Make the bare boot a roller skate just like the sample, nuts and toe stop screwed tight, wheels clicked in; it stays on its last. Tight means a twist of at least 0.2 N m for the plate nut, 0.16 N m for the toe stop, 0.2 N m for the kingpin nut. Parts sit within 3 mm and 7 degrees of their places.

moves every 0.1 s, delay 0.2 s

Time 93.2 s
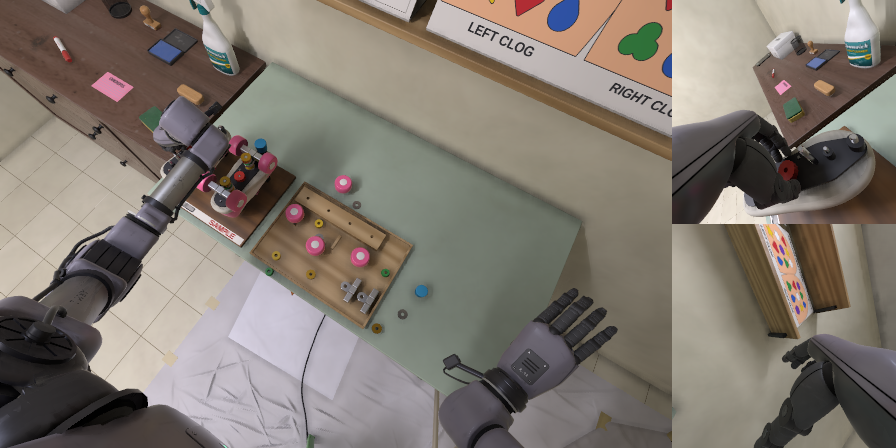C569 R593644258582544536518420557096t515488623i526605624m505606625r484606622l460602603e514648152 L408684373500600500582500442030t515476624i522432625m505431625r489460566l473462559e405637279 E533569

L499500500501542500500t500501500i500505500m500504500
L500500500500545500500i500505500m500504500
L501499501500546499500i500505500m500504500
L503499500500546498500i500501500m500504501
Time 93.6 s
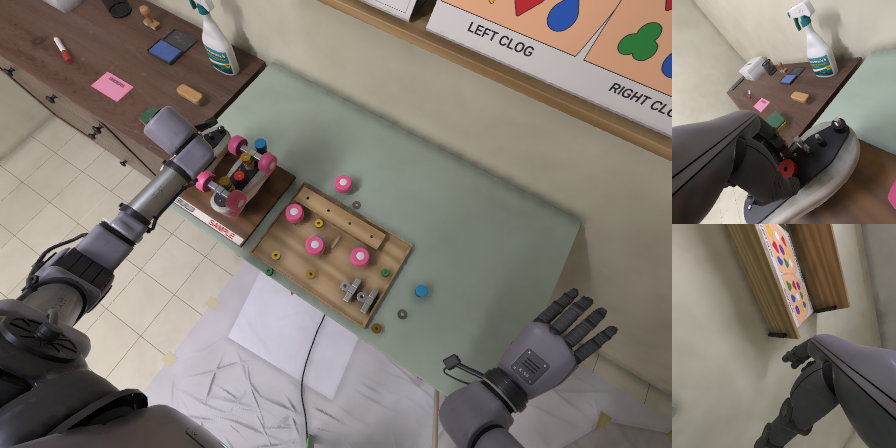C569 R593644258582544536518420557096t515488623i526605624m505606625r484606622l460602603e515648152 L408684372499600500546500411024t515475624i522437626m505436625r489460566l473462559e388629273 E533569

L502500499501532499500m500504500
Lt500498500i500503499m500501500
L500500500500502499500t500492498i499507498m500502498r500500499l500500499
Lt501486497i499509497m500505497r500500497l500500497
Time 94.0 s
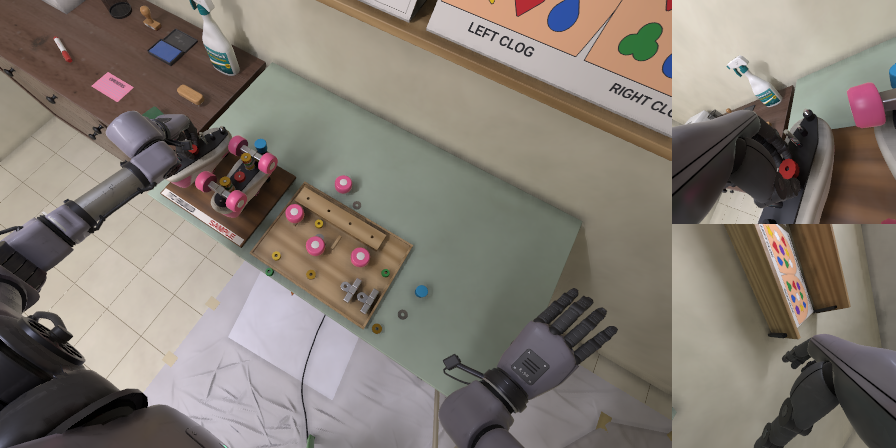C569 R593644259582544536518420557096t515488623i526605624m505606625r484606622l460602603e515648152 L408684373499600501493501400023t515476624i522437626m505440626r489460566l473462559e377618273 E533569

Lt501488497
Li499508498
L500499500t500496499i500503499m500502499r500500501l500500501
L500498500500498500500t500501500i500499500m500499500r500500502l500500502
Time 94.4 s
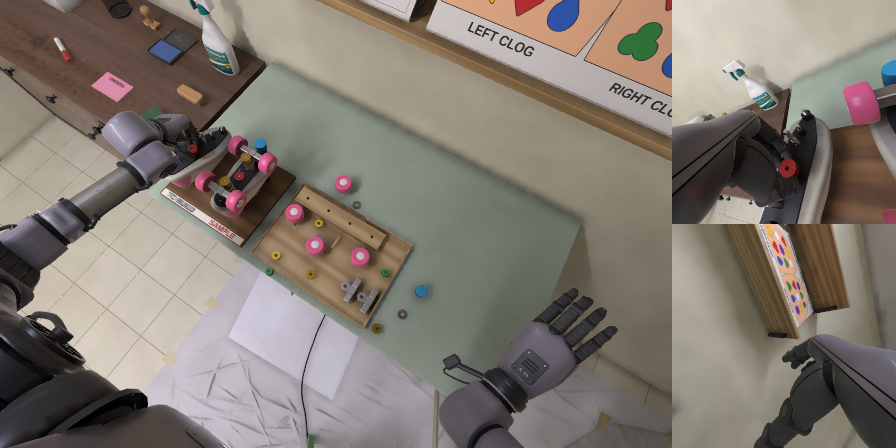C569 R593644258582544536518420557096t515488623i526605624m505606625r484606622l460602603e515648152 L408684373500600500493500400019t515473624i522439626m505441625r489460563l473462557e377618273 E533569

L500497500500494500500t500501500
L500496501500488500500t500501500i500499500m500499500
L500498501499473500500t500501500i500499500m500499500
L500500501499455500500t500502500i500498500m500498500
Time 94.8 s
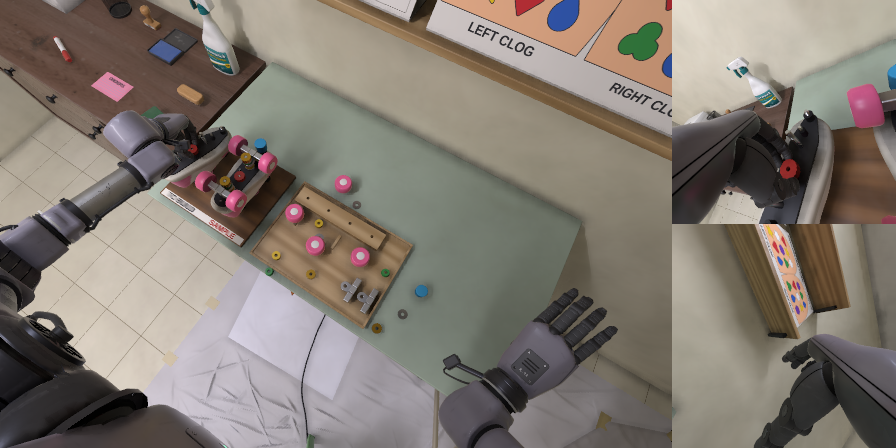C569 R593644258582544536518420557096t515488623i526605624m505606625r484606622l460602603e514648152 L408683373500600500503500400022t515475624i522437626m505439625r489460565l473462558e378619273 E533569

L500503500500446500500t501505500i501495500m500494500
L500504500500444501500i501493500m500492500r500500501
L501502500500460501500t500502500l500500501
L502500500500483501500t500499500
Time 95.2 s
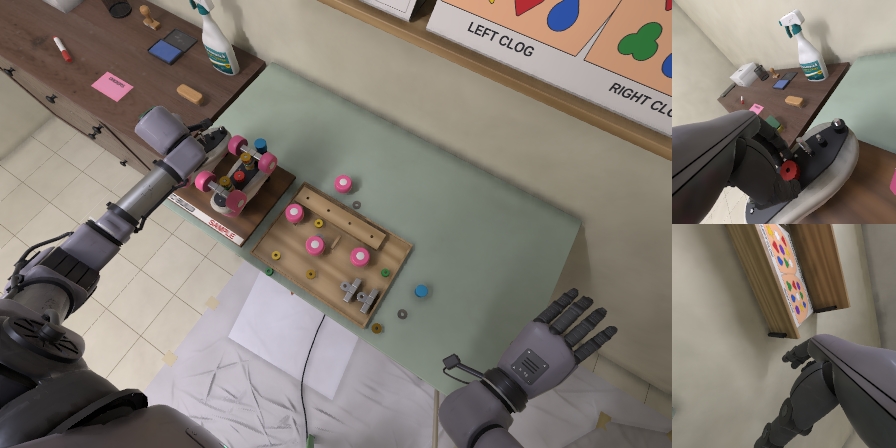C569 R593644258582544536518420557096t515488623i526605624m505606625r484606622l460602603e514648152 L408684373501600500570499428032t515480624i522432626m505434625r489460565l473462558e398634276 E533569

Lt500498500m500498500
L499501499499500501500t500497500
hold
Lt499500500i500502499
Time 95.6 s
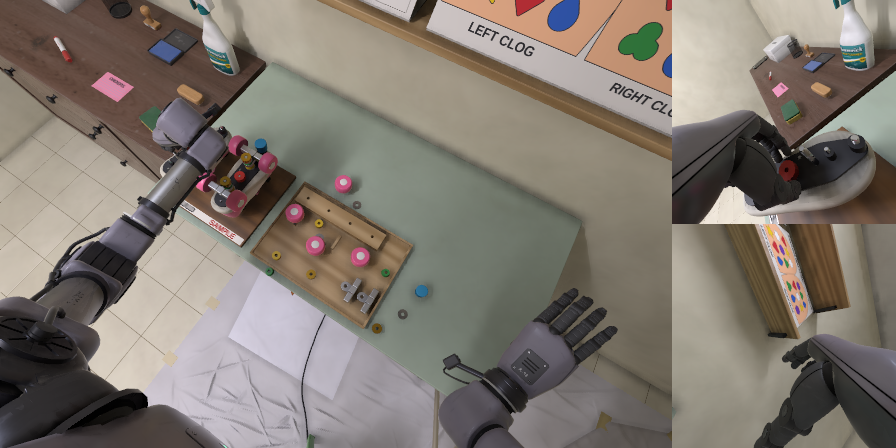C569 R593644258582544536518420557096t515488623i526605624m505606625r484606622l460602603e514648152 L408684373500600500580500439034t515478624i523429626m505430625r489460566l473462559e403636278 E533569

Lt500497500i499505499m500503500
Lt500496500i499505500m500504500
hold
Lt500501500i500504500m500504500
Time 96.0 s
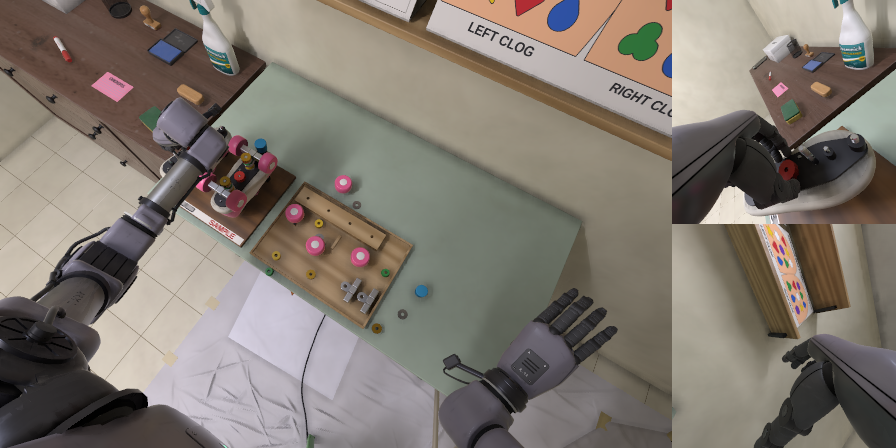C569 R594644258582544536518420557096t515488623i526605624m505606625r484606622l460602603e514648152 L408684373500600500579500439028t515476624i522433625m505432625r489460566l473462559e403636278 E533569

Li500505500m500504500
Li500505500m500504500
Li500505500m500504500
Lm500504500
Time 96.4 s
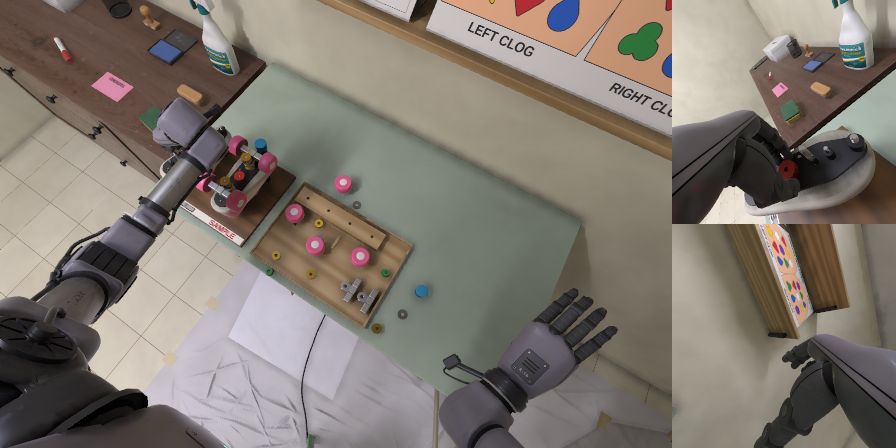C569 R593644258582544536518420557096t515488623i526605624m505606625r484606622l460602603e514648152 L408684373500600500579500439024t515476624i522438625m505437625r489460566l473462559e403636278 E533569

L500500500500514500500i500500499m500504500
L501501500500533500500m500504500
L500501499500543500500t500494499i500504499m500501499
L501500500500546500500t501487498i499508499m500503498r500500498l500500498
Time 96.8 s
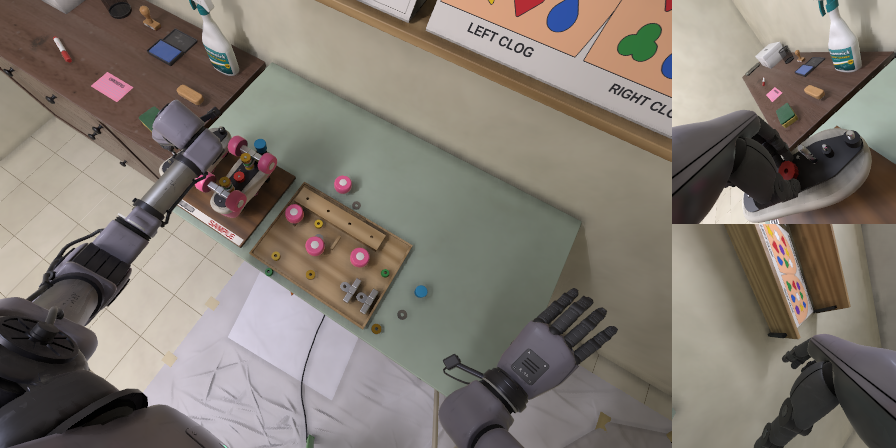C569 R593644258582544536518420557096t515488623i526605624m505606625r484606622l460602603e515648152 L408684373499600500564500423023t515477624i522439625m505440625r489460566l473462559e396634275 E533569

L502499500500545499500t501482496i499511497m500505497r500500497
L502499500500545499500m500506497l500500497
L501499500500532499500t502483496i499513496m500508497r500500497
Lm500507497r500500497l500500498
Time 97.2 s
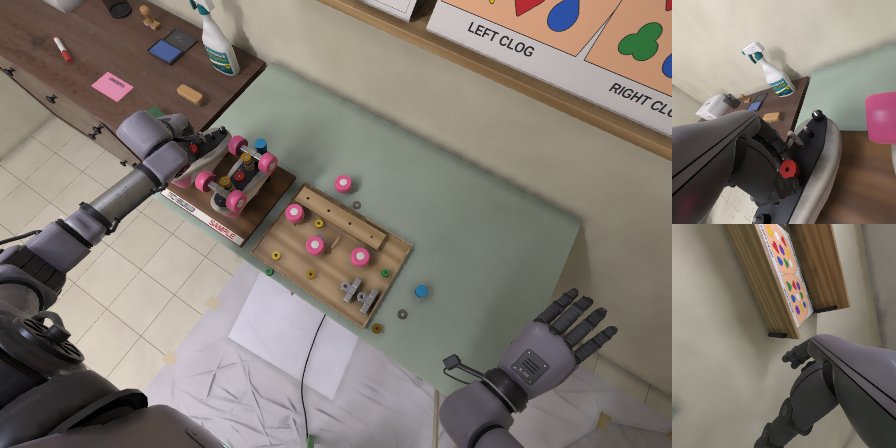C569 R593644258582544536518420557096t515488623i526605624m505606625r484606622l460602603e515648152 L408684373499600500500500400019t515474624i522439626m505441624r489460563l473462557e379621273 E533569

L501499500500503499500t502484496i499512496m500506498l500500498
Lt502485496i499511496m500505498r500500497l500500498
L500500500l500500498
Lt502486497i499510497m500504499r500499498l500500498
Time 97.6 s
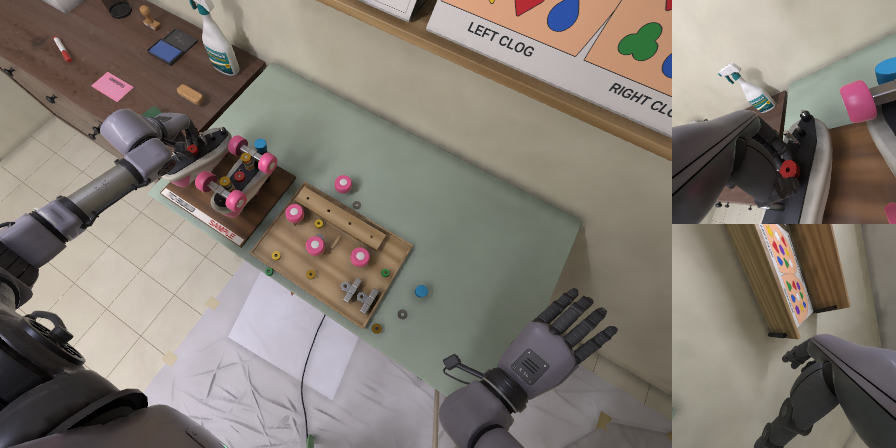C569 R593644258582544536518420557096t515488623i526605624m505606625r484606622l460602603e515648152 L408684373500600500488500401019t515475624i522440626m505442624r489460559l473462554e376617274 E533569

L500499500500499500500t501494499i500504499m500502499r500499500l500500499
L500498499500498500500t499500500i500499500m500499500r500500502l500500501
L500498499500494500500t500501500
L500497500500487500500
L500498501500472500500t500501500i500500499m500500499
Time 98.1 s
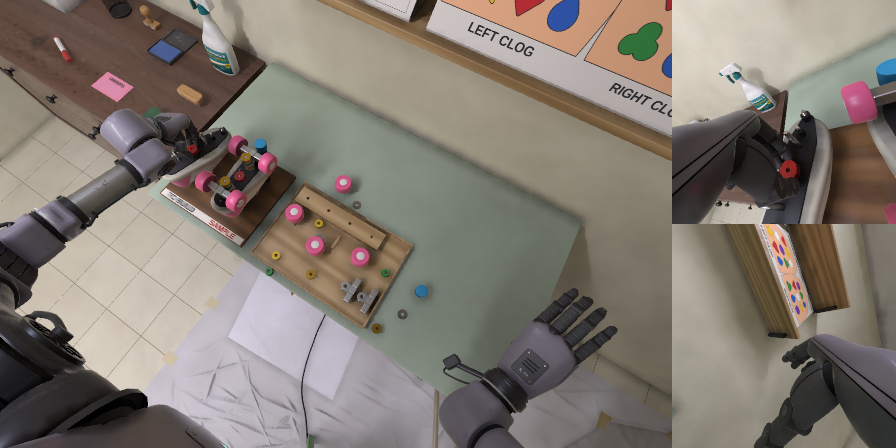C569 R594644258582544536518420557096t515488623i526605624m505606625r484606622l460602603e514648152 L408683373500600500491500400021t514475625i522438626m505440625r489459559l473462554e376618274 E533569

L499501501500455500500t500502500i500498500m500498500
L500503500500446500500t500505500i501494500m500493500r500500501l500500501
L500504500500443500500t501506500i501491500m500490501r500500503l500500503
L501503500500458501500t501502500r500500504l500500504
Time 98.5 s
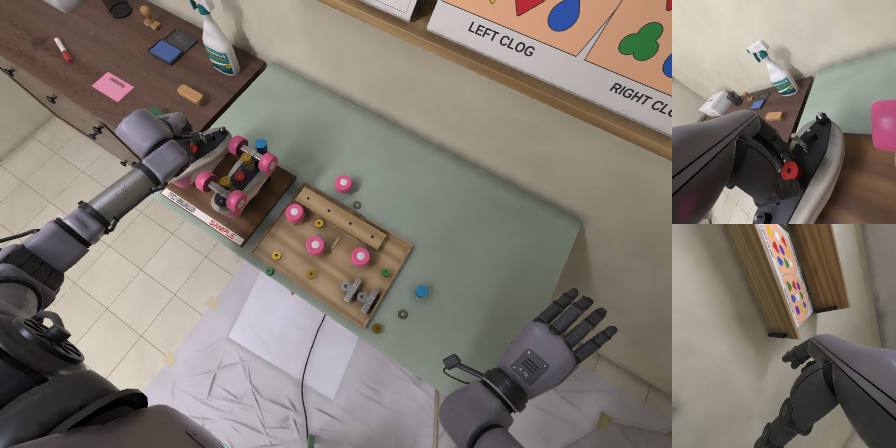C569 R593644258582544536518420557096t515488623i526605624m505606625r484606622l460602603e514648152 L408683373500600500540500409025t514478625i522437626m505439624r489460560l473462554e390631274 E533569

L502501500499483502500t500499500r500500504
Lt500496500i500499500l500500502
Lt500496500
L500500500500500500500i500501500m500501500r500500501l500500501
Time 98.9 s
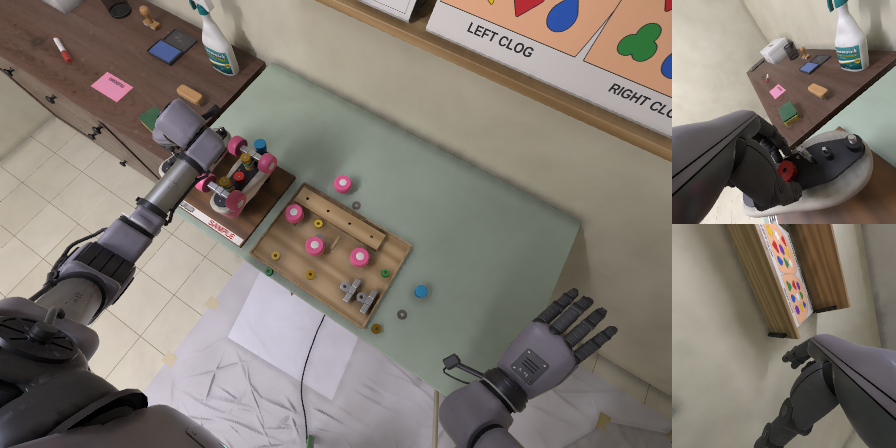C569 R593644258582544536518420557096t515488623i526605624m505606625r484606622l460602603e514648152 L408684373500600500578500438036t515480625i523429626m505430625r489460565l473462558e403636278 E533569

L499500500t500495500i500505500m500504500
L498500499t500494500i499506500m500505500
L499500499500514500500t500494500i499506500m500505500
L500500500500532500500t500500499i499506500m500505500
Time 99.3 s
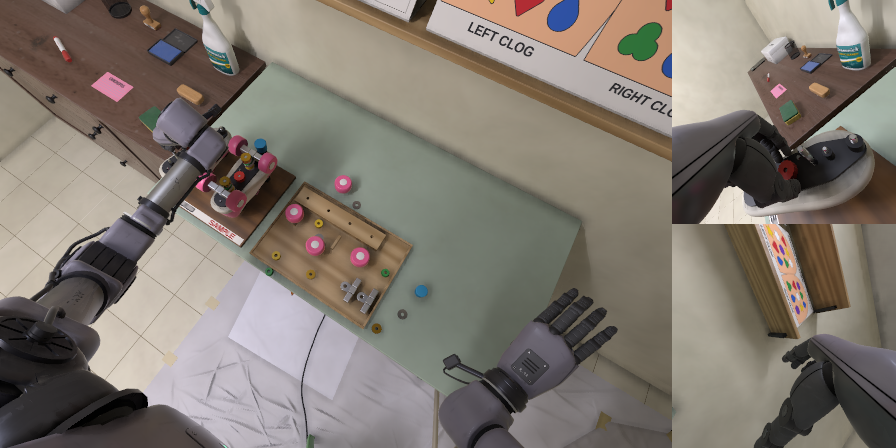C569 R593644258582544536518420557096t515488623i526605624m505606625r484606622l460602603e514648152 L408684373500600500578500438029t515476625i522432626m505432625r489460566l473462559e403636278 E533569

L499500500500542500500i499506500m500505500
L499500500500546499500i499506500m500505500
L501499500500546499500i500501500m500505500
L502499499501544499500i500501499m500505500
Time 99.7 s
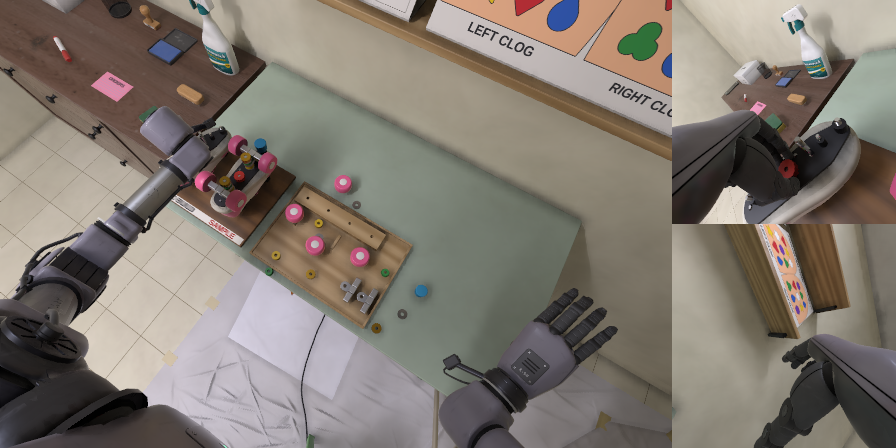C569 R593644258582544536518420557096t515488623i526605624m505606625r484606622l460602603e515648152 L408684373499600499540500408023t515476624i522438626m505439625r489460566l473462559e386627273 E533569

L502500499501532499500m500505500
Lt500495499i499507498m500502498
L501500500500503499500t501489498i499510498m500504497r500500497l500500498
Lt501482496i499512497m500506496
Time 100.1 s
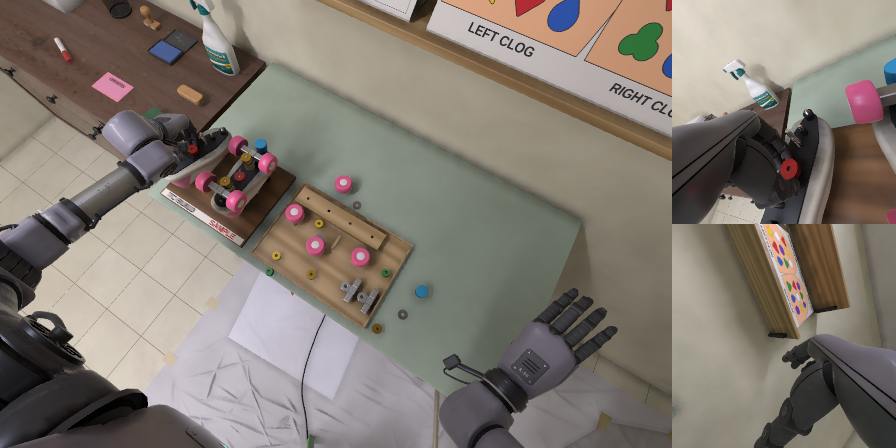C569 R593644259582544536518420557096t515488623i526605624m505606625r484606622l460602603e515648152 L408684373499600500488500401021t515476624i522438626m505443626r489460566l473462559e376617274 E533569

Lt501483497r500500497l500500497
Lt501489498i499509497m500503499r500500497
Ll500500498
Lr500500497l500500498
